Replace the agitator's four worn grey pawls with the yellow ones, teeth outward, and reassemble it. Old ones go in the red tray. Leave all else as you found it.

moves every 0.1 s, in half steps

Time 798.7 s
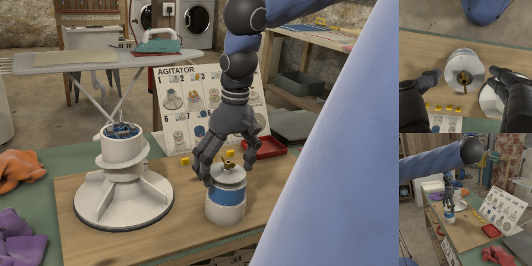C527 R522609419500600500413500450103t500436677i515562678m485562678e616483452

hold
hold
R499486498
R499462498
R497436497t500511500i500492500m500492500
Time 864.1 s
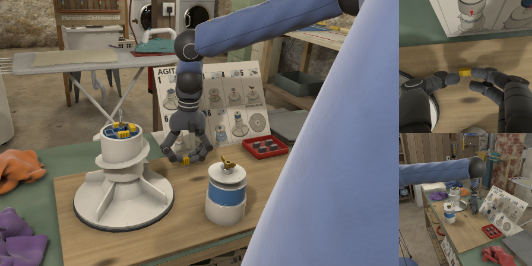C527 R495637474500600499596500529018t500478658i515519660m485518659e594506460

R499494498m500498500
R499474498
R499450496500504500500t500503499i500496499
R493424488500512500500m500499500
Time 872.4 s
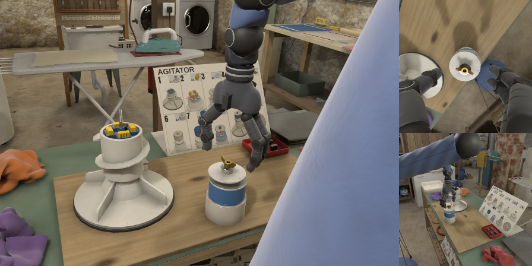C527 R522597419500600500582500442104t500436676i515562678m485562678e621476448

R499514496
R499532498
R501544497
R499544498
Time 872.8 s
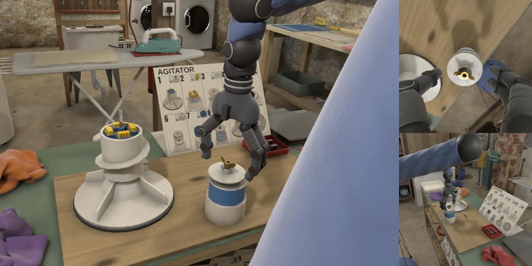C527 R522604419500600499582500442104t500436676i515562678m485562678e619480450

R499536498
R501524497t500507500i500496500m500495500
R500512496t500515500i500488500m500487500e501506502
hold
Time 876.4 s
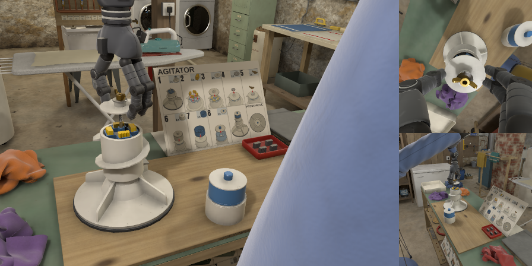C527 R458574429500600500582500442080t500446676i515549678m485548678e563458442

hold
hold
R499498498
R498498501
R498502501
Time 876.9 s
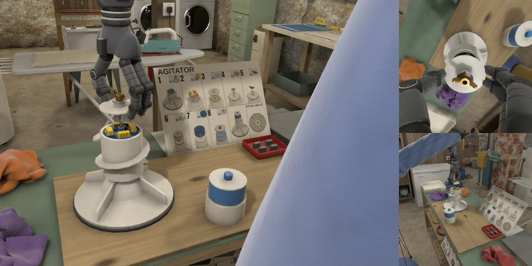C527 R457574430500600500582500442080t500446676i515549678m485548678e562458442

R499506498
R499508496
R499508496
R501508497
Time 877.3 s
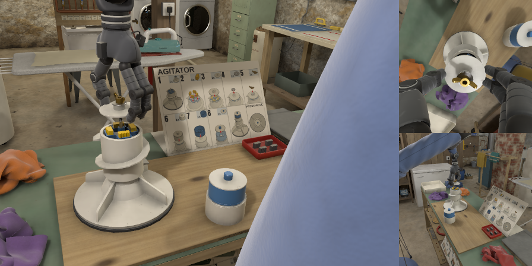C527 R457576430500600500582500442080t500446676i515549678m485548678e562459443

R501508497
R500508496
R499508496
R499508496
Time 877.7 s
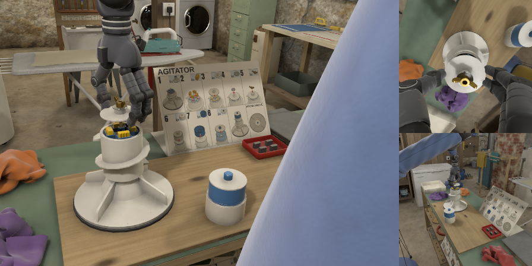C527 R457579430500600500582500442080t500446676i515549678m485548678e562461444

R499508496
R501508497
R501508497e499506503
R501508497e499506503
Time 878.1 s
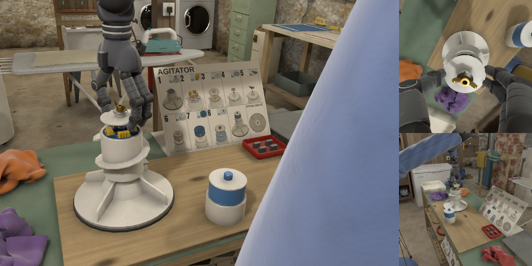C527 R457581430500600500582500442080t500446676i515549678m485548678e561462444

R499508496e497508503
R499508496e498510505
R501508497e498510505
R501508497e500510506
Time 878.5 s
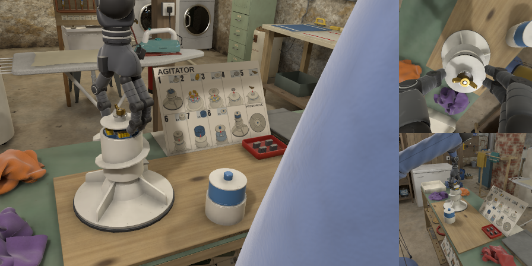C527 R457584430500600500582500442080t500446676i515549678m485548678e561463445

R500510496e498512505
R499508496e498512505
R499508498e498510505
R499506498
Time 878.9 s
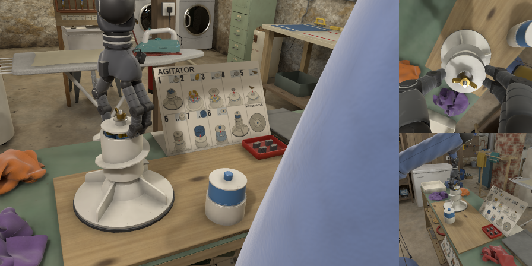C527 R457586430500600500582500442080t500446676i515549678m485548678e560464445

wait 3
Rt500505500i500496500m500497500
R500498496t500501500i500499500m500499500
Rt500499500i500501500m500501500
Rt500497500i500503500m500503500
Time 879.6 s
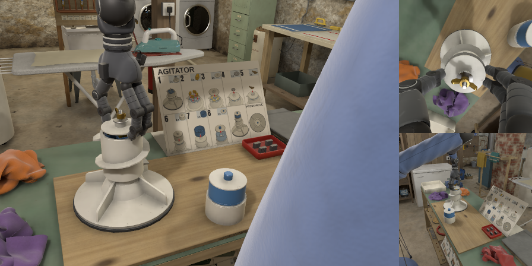C527 R457587430500600500582500442082t500445676i515551678m485549678e560465445

Rt500496500i500504500m500504500
Rt500493500i500508500m500510500
Rt500492500i500511500m500512500
hold
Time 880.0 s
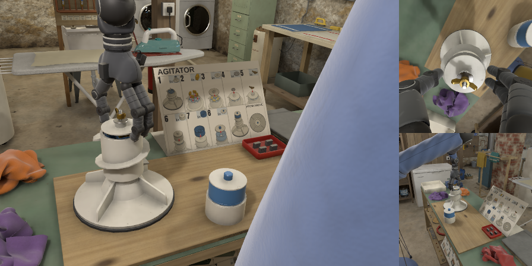C527 R457587430500600500582500442099t500437677i515559678m485559678e560465445

Rt500497500i500505500
hold
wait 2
R502492493t500494500i500506500m500506500
R507482484t500486500i500515500m500515500
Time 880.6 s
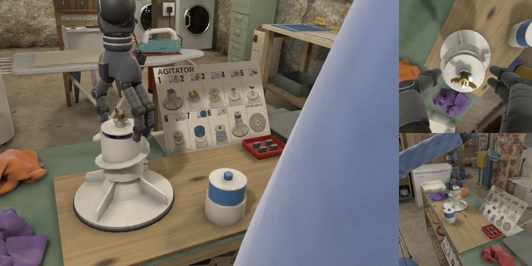C527 R458586429500600500582500442109t500433677i515565678m485565678e560464445

R509472475t500486500i500517500m500517500
R514468469t500489500
R517468467t500492500
R522472468
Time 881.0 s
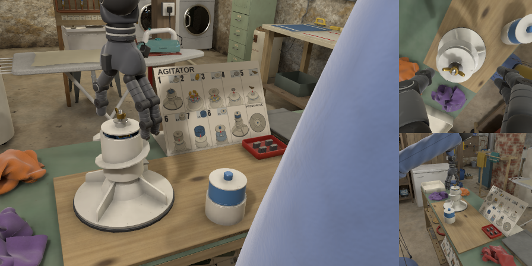C527 R461580423500600500582501442139t500418677i515580678m485580678e563461444

R528482467i500501500m500501500
R533490470t500501500e526494501
R535494486t500501500e534498504
R536496514e540506508
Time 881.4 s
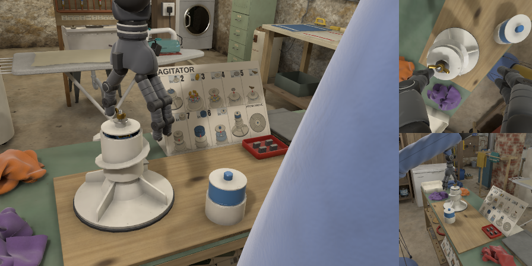C527 R467578419500600501582501442140t500418677i515580678m485580678e569459444

R540500530e545510510
R550500519e553508509
R553498492t500501500e548506507
R541496462e531502503
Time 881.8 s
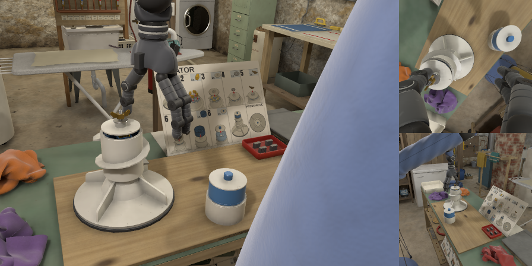C527 R478579422500600500582500442142t500416676i515580678m485580678e580460446

R517496444t500503501e504498500
R487498440e473496498
R463498454t500504501e454498497
R444498479e447502497
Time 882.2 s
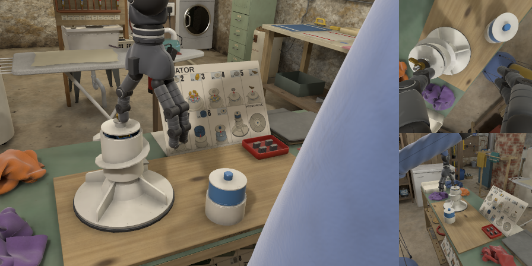C527 R475579412500600500581500442137t500421677i515580678m485580678e575459444

R445498507e458504497
R459498533t500498499e479508502
R483498550t500496499e505510507
R512498553t500495499e530510510
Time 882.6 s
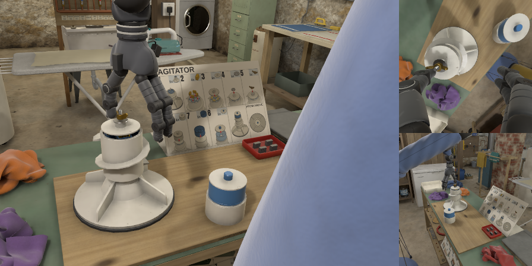C527 R468579420500600500582500442137t500420677i515580678m485580678e569459444

R537498539t500495499e547510511
R553496516e558508510
R552496486e550504506
R540496459e531502503
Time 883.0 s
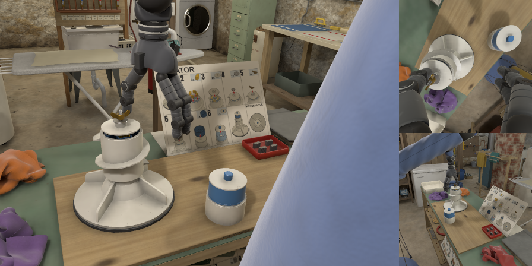C527 R478579422500600500582500442143t500414676i515580678m485580678e579460445

R517498444t500503501e502498499
R488498442e473496498
R461498455t500504501e454498497
R444498479e447500495
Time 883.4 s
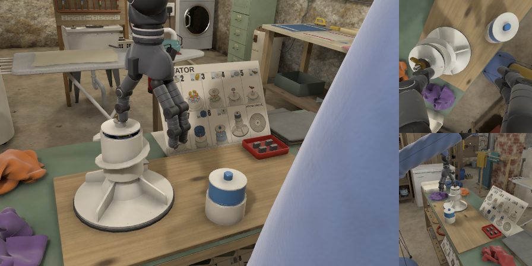C527 R475579412500600500581500442138t500419677i515580678m485580678e575458444

R445498509e458504497
R458498536e479508502
R485498549t500497499e505512507
R514498552e532512511
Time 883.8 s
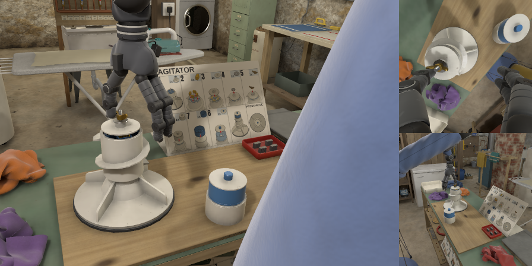C527 R468579420500600500582499442138t500420677i515580678m485580678e569459444

R539498538t500496499e550510513
R555498515e558508510
R554496483e548504507
R539496457e529500502
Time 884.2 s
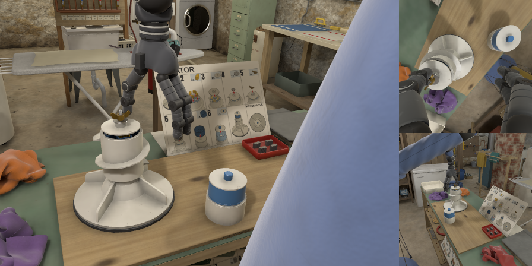C527 R479579422500600500582500442143t500415676i515580678m485580678e580460446

R514496443t500503501e499498498
R484498442e471498496
R461498455t500504501e454498497
R445500481e449500496
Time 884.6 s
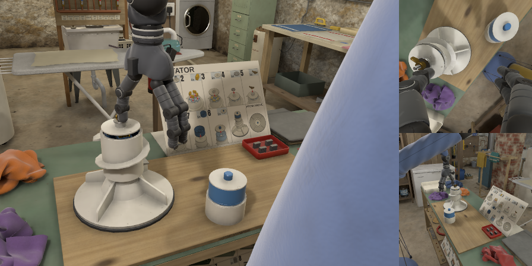C527 R475579412500600500581500442138t500420677i515580678m485580678e574458444

R446498510e459504499
R461498537e482508503
R486498551t500497499e507510508
R516498552t500496499e532512511
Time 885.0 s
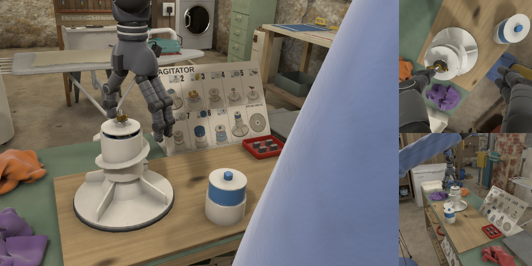C527 R468579419500600500582500442137t500421677i515580678m485580678e569459444

R528498538t500496499e540510510
R518498519e524508506
Re505504502
R499496496
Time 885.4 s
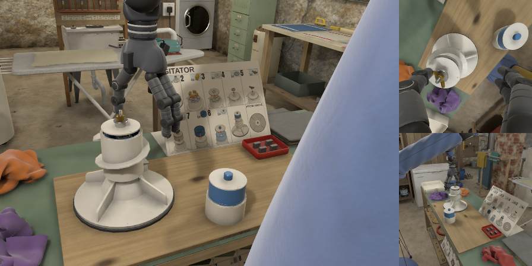C527 R471579424500600500582500442141t500416676i515580678m485580678e574460445

hold
hold
Rt500501501
R502496495t500502501
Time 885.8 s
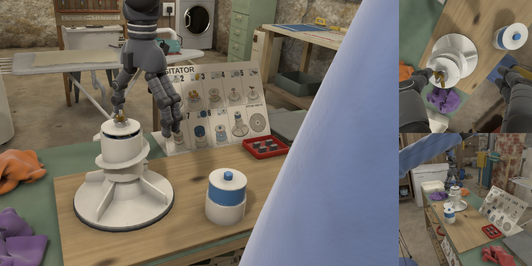C527 R471579424500600500582500442142t500416676i515580678m485580678e574460445

hold
hold
Rt500503501
hold
R503498497t500504501
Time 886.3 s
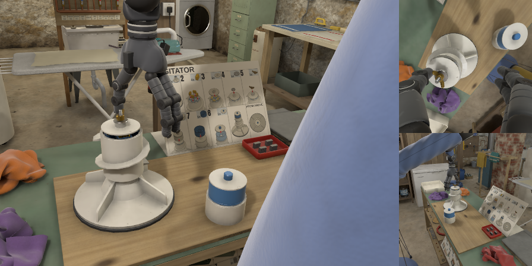C527 R472579424500600500582500442141t500416677i515580678m485580678e574460445

R523498493t500504500
R545498484
R547498466
R529496448e515498500
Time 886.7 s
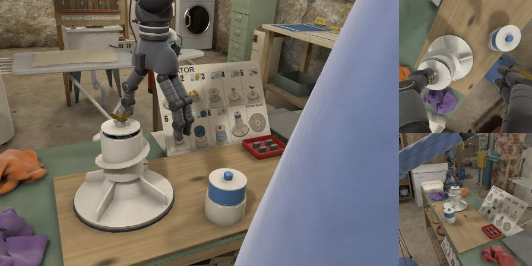C527 R479579421500600500582500442140t500418676i515580678m485580678e580460446

R496496441t500503501e484494498
R468498446e457494495
R450500470e449500496
R442498499t500499500e452504497
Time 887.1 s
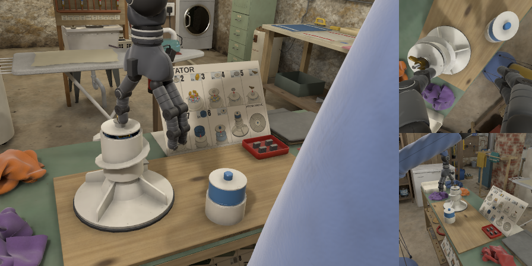C527 R474579412500600501581500442136t500422677i515580678m485580678e572458444

R457498528e475506501
R477498546t500496500e498508505
R496498540t500495499
R506498526t500495499
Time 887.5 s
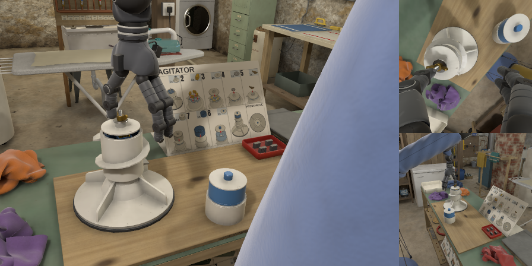C527 R468579419500600500582500442138t500420677i515580678m485580678e569459444

R513498516t500496499
R514496514
R517496511
R517498506
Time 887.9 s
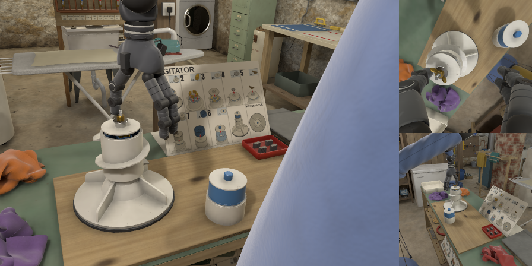C527 R471579423500600500582500443143t500415676i515580678m485580678e573460445

R514498503t500502500
hold
Rt500505501
hold
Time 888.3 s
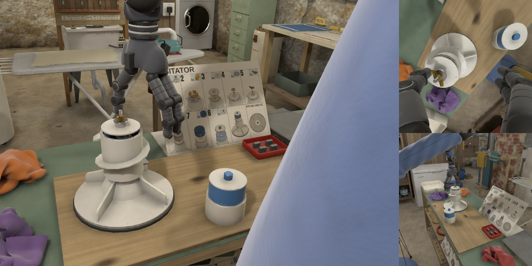C527 R472579423500600500582500443144t500414675i515580678m485580678e574460445

Rt500506502
R494488500t500507502
R484476504t500505502i500497500m500497500
R492460501t500502501i500489500m500489500
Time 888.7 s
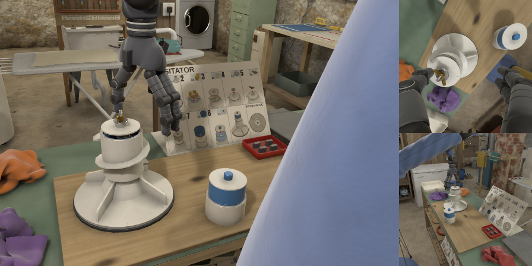C527 R471577424500600500582500443139t500419677i515580678m485580678e574459445

R509450496t500499500i500489500m500488500e523476489
R548462492t500501500i500501500m500501500e556484495
R585484488t500507500i500500501m500500501e586502505
R613504486t500506500i500496500m500497500e607518510
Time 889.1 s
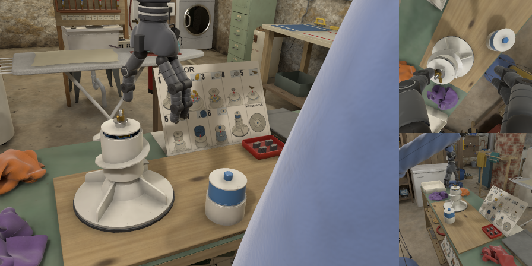C527 R477570424500600500582500442132t500419677i515573678m485573678e585455443

R625520485t500511499i500497499m500496499e618528510
R621542485t500504499i500497499m500497499e609540511
R612562484t500503500i500498500m500498500e598554515
R602578486t500501500m500498500e588564517
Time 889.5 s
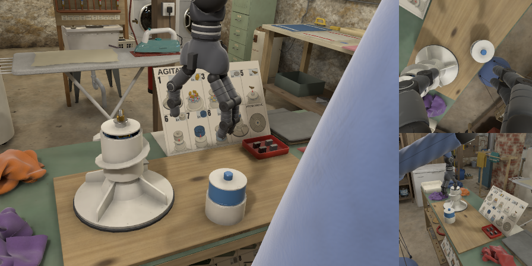C527 R506579421499600500582501442119t500428677i515570678m485569678e609463445

R592586488t500502500i500498500e577566515
R571588489i500498500m500497500e555564515
R548584490i500499500m500499500e533558517
R525570492t500502500i500499500m500498500e508548516
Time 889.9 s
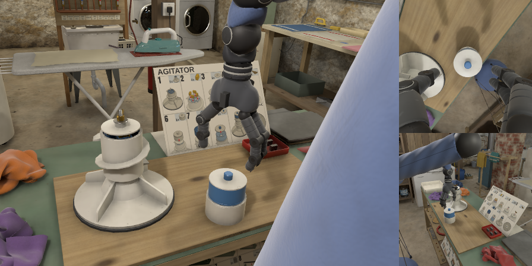C527 R522598419499600500582500442114t500430677i515567678m485567678e620476448

R509554496t500501500i500501500m500501500e501536514
R503530497e503522507
hold
hold
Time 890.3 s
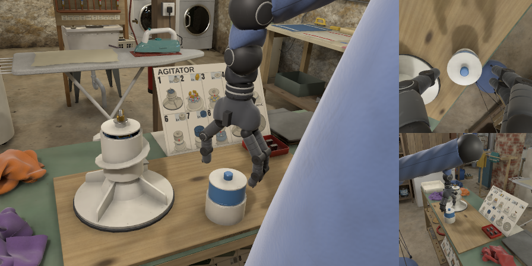C527 R524606419500600500582500442114t500431677i515568678m485567678e619480450

hold
hold
hold
R497498497
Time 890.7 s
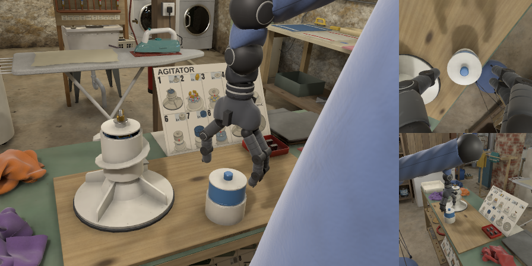C527 R524606419500600500582500442114t500431677i515568678m485567678e619480450

R495498498
hold
hold
hold
R500520496
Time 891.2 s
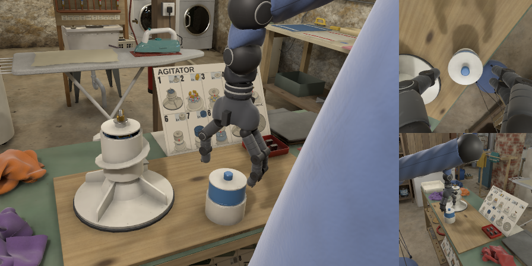C527 R523606419500600500582500442114t500431677i515568678m485567678e618480450

R500548496
R501572497e488544518
R499578498
R501570497e497560519
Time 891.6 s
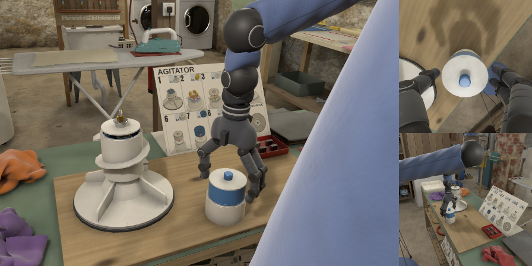C527 R523620419500600500582499442114t500431677i515568678m485567678e614488454

R500554496t500504500i500496500m500496500e511568517
R500528496t500512500i500489500m500488500e510548509
Ri500488500m500488500
Ri500488500m500488500
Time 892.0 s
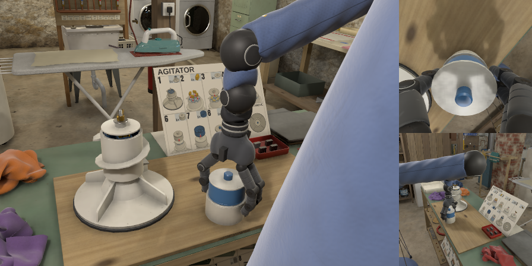C527 R523628419500600500582500442101t500438677i515562678m485561678e613497456

Rt500495500i500501500m500499500
Rt500503500i500495500m500495500
Rt500514500i500490500m500489500
Rt500520499i500484499m500484499
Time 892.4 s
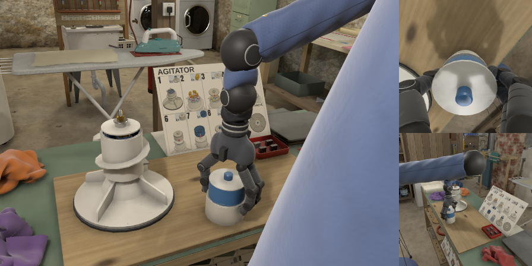C527 R523628419500600500582500442094t500440677i515557678m485556678e614497456

hold
Rt500523498i500480498m500479498
R501494497t500524498
R501476497i500480498
R499450498
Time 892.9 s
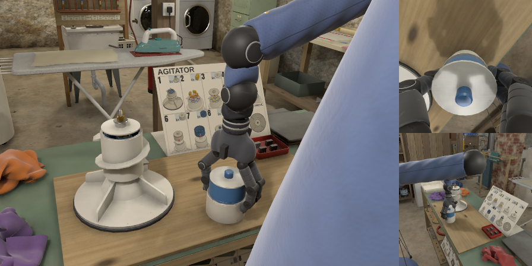C527 R523625419500600500582500442092t500441677i515555678m485554678e614496456

R495420498
R488396498e521446481
R477386501e507438480
R462382502e495434481
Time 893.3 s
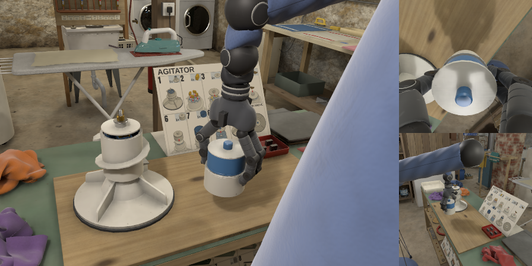C527 R520604419500600500582501442091t500441677i515555678m485554678e617485452

R445382507e478434483
R433384509e463432482
R426384508e454432482
R424386508e454436482
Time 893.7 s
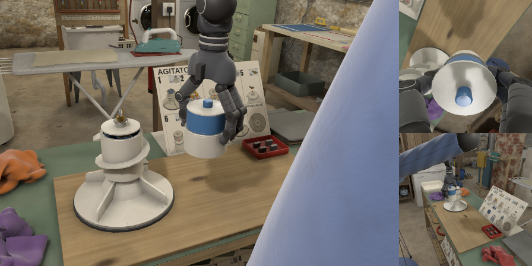C527 R506579422500600500582500442091t500441677i515555678m485554678e610470448

R420388510e447440480
R416400509e439438477
R402422513e422424466
R392444515e408436469
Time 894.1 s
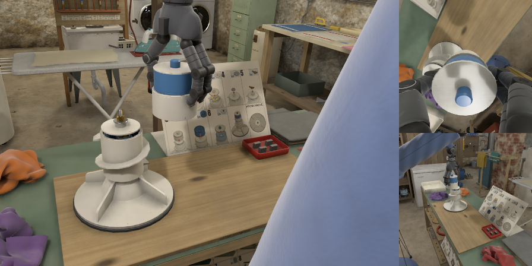C527 R489562424500600500582500442091t500441677i515555678m485554678e595454442

R386468515e399468484
R384490516e395490490
R394506514e404490486
R414514510e422496488
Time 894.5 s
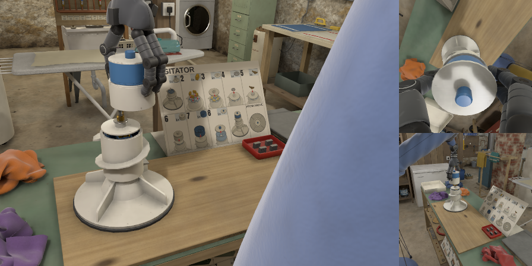C527 R465559428501600499582499442091t500441677i515555678m485554678e571448438

R448530505e449514503
R477550501e472532517
R496554500e489536521
R499548498e494532517
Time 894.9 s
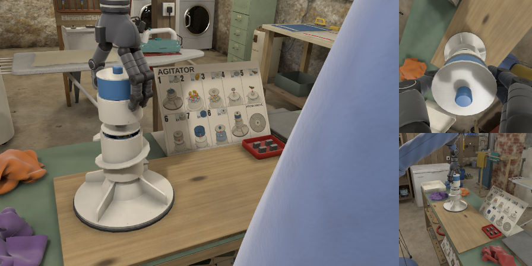C527 R457570429501600500582499442091t500441677i515555678m485554678e563452439

R500528496e498520512
hold
hold
hold
